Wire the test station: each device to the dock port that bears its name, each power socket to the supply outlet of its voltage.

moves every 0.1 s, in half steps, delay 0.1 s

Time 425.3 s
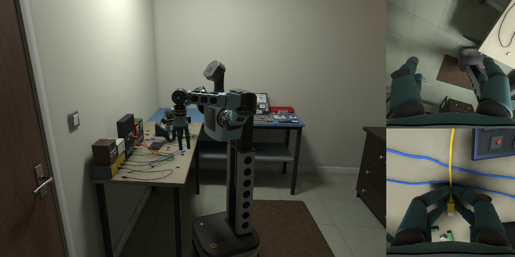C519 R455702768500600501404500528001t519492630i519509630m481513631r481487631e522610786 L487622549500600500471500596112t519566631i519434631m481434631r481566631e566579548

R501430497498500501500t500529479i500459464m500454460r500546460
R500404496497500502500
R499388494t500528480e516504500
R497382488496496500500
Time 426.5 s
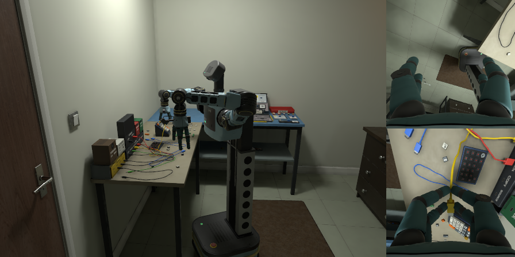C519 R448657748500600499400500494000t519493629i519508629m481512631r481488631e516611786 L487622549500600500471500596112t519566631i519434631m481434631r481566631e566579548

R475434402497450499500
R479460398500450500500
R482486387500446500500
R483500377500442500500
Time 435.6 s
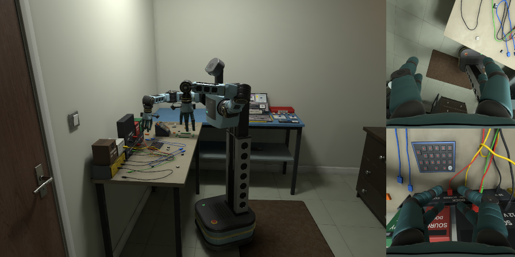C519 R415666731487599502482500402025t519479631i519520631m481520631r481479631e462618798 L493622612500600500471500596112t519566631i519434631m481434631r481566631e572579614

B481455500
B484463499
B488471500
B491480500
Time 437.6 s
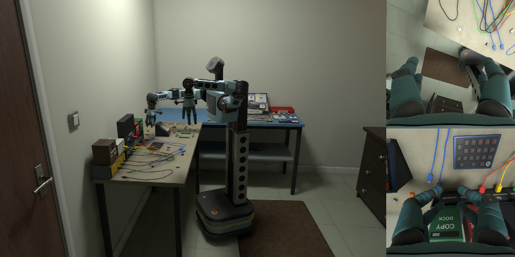C519 R417667762488599502480500402025t519479631i519520631m481520631r481479631e465619826 L496622643500600500471500596112t519566631i519434631m481434631r481566631e575579641

R484596550495528484500 L506502499
R485594552494528487500
R488578545495524489500
R492560533496516493500
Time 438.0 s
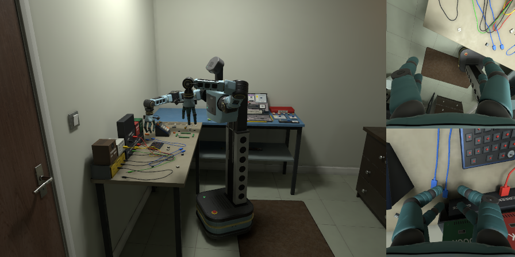C519 R414683771498600501464500407025t519479631i519520631m481520631r481479631e466626829 L495622643500600500471500596112t519566631i519434631m481434631r481566631e575579641

R497534518498510497500
hold
hold
R504500500
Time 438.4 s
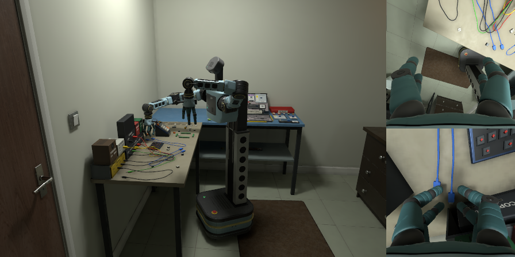C519 R412691775501600499457500410025t519479631i519520631m481520631r481479631e467629830 L496622643500600500471500596112t519566631i519434631m481434631r481566631e575579641

R504500500500500500500
hold
R507500500500492500500t500490500i500511500m500511500r500489500
R512500500500478500500
R510500501500468500500
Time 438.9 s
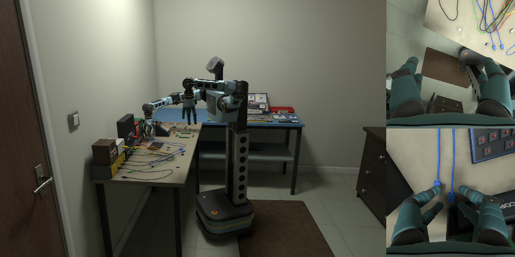C519 R413691776501600499459500409035t519474631i519525631m481525631r481475631e467629830 L496623643500600500471500596112t519566631i519434631m481434631r481566631e575579641

R499500503500464500500i500504500
R495500503500470500500r500499500
hold
hold
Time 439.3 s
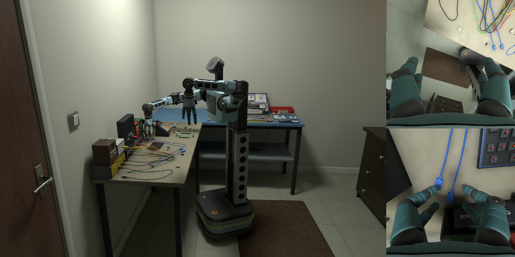C519 R412691776502600499478500403046t519469631i519531631m481531631r481469631e467629830 L496622643500600500471500596112t519566631i519434631m481434631r481566631e575579641

hold
hold
R503508498501512502500t500510500i500490500m500489500r500510500e495500484
R504520495502524503500t500503500i500495500m500495500r500505500
R503528493502534503500t500503500r500504500
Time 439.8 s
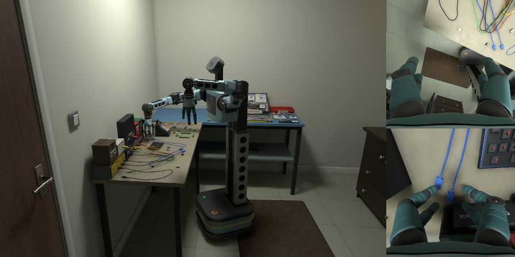C519 R412692776502600499478500403042t519471631i519529631m481529631r481471631e467629830 L496622643500600500471500596112t519566631i519434631m481434631r481566631e575579641

R505534492502538503500t500504500i500495500m500495500r500505500
R506536494502530503500
R507536496501518502500t500504500
R503532498501508502500t500503500i500495499m500494499r500506499
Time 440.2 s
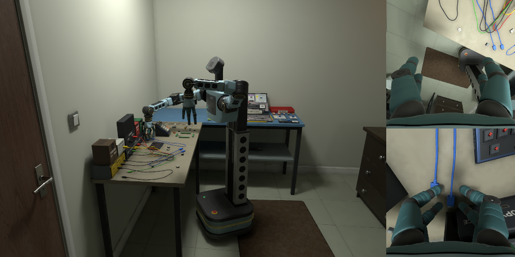C519 R412696775500600500460500408031t519476631i519523631m481524631r481477631e467631828 L496623643500600500471500596112t519566631i519434631m481434631r481566631e575579641

R504526500t500499500i500499500m500499500r500501500
Rt500501500
R504506500
Rt500501500
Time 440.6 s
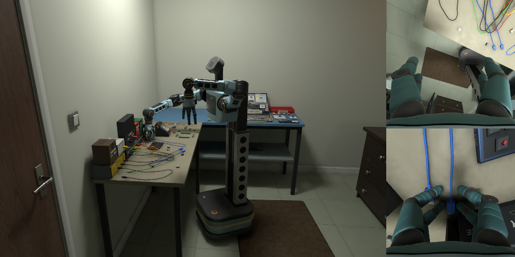C519 R412702775500600501455501411025t519479631i519519631m481519631r481480631e467633828 L496622643500600500471500596112t519566631i519434631m481434631r481566631e575579641

Rt500505500i500495500m500496500r500505500
Rt500510500i500491500
Rt500504500i500496500m500495500r500505500
Rt500504500i500496500m500496500r500505500
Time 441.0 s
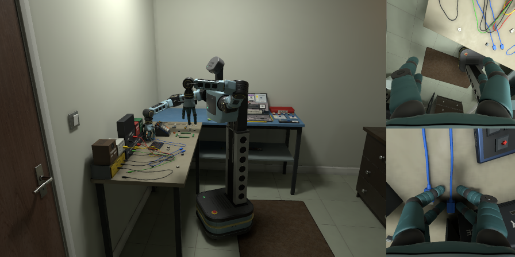C519 R412702775499600501455500411016t519484631i519517631m481517631r481483631e467633828 L496623643500600500471500596112t519566631i519434631m481434631r481566631e575579641

Rt500503500i500496500m500495500r500505500
Rt500503499i500495499m500495498r500505498
Rt500506497i500491496m500489495r500511495
Rt500508496i500487494m500484493r500516493
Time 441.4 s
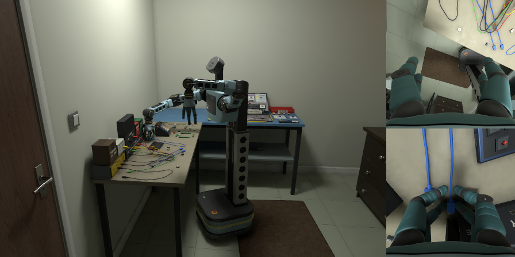C519 R412702775499600501455501411008t519488631i519512631m481516631r481485632e467633828 L496622643500600500471500596112t519566631i519434631m481434631r481566631e575579641

hold
Rt500505498i500491496m500484494r500516493
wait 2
R510484496500498500500t500512494i500481489m500474486r500527486
R512466493500496500500t500521487i500469477m500462474r500539473
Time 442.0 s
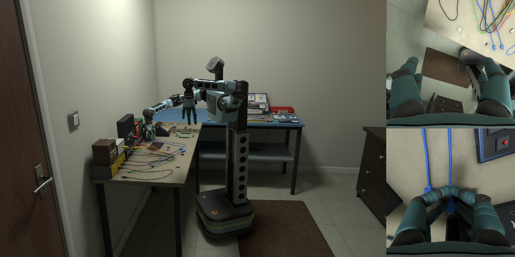C519 R412702775499600501455501411000t519492629i519506628m481514631r481486631e467633828 L496622643500600500471500596112t519566631i519434631m481434631r481566631e575579641

R511446487501490502500t500526482i500464468m500456464r500545463
R509440480502482503500t500526482i500464468m500455463
R506460468502466508500r500545462
R503488456502454511500
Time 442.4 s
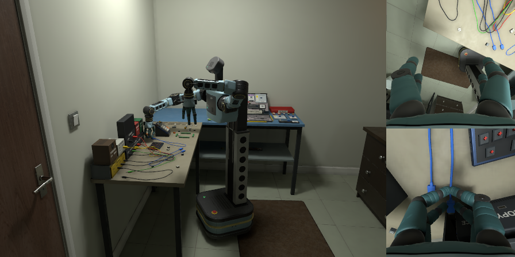C519 R413695773498600501460501408000t519494628i519504628m481513630r481487630e467630828 L496622643500600500471500596112t519566631i519434631m481434631r481566631e575579641

R503516458504456510500
R504528465502464508500
R505524481501478506500e496506479
hold
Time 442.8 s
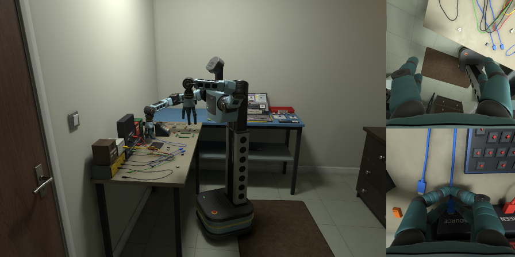C519 R412694767493600502481500402000t519494628i519504628m481513630r481487630e466630825 L496623643500600500471500596112t519566631i519434631m481434631r481566631e575579641

hold
hold
R504500500
hold
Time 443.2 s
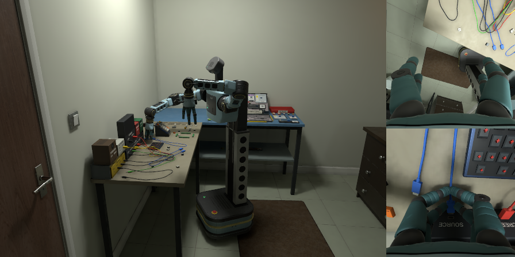C519 R413696766491600501488500401000t519494628i519504628m481513630r481487630e466630824 L496622643500600500471500596112t519566631i519434631m481434631r481566631e575579641

R503500498500502500500
R499500498499504498500
R497500499
R496500500499502498500
R494498501
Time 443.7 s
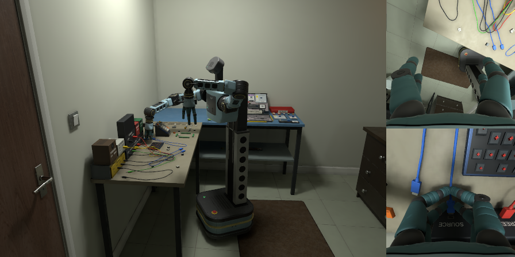C519 R412697765492600501487500401000t519494628i519504628m481513630r481487630e466630824 L496622643500600500471500596112t519566631i519434631m481434631r481566631e575579641

R494498501
R496498500
R496500500
R496500500501500502500
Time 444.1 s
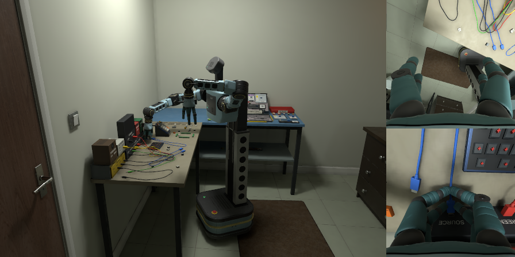C519 R410696766492600501486500401000t519494628i519504628m481513630r481487630e466630823 L496622643500600500471500596112t519566631i519434631m481434631r481566631e575579641

R493502500502500503500
R493502500501500506500
R491502501500500507500
R488504503501500509500
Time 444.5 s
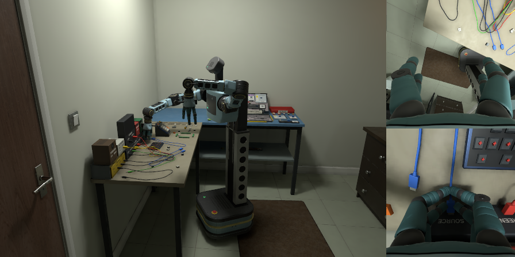C519 R409697766491600502486500401000t519494628i519504628m481513630r481487630e465630822 L496622643500600500471500596112t519566631i519434631m481434631r481566631e575579641

R486504504501500509500
R483504503
R480504503501500506500
R477502505
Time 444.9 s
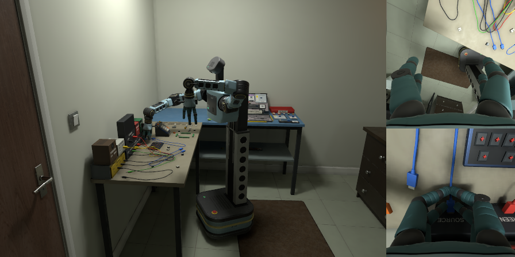C519 R408697766487599502487500401000t519494628i519504628m481513630r481487630e466630822 L496622643500600500471500596112t519566631i519434631m481434631r481566631e575579641

R473502505
hold
R479504504
hold
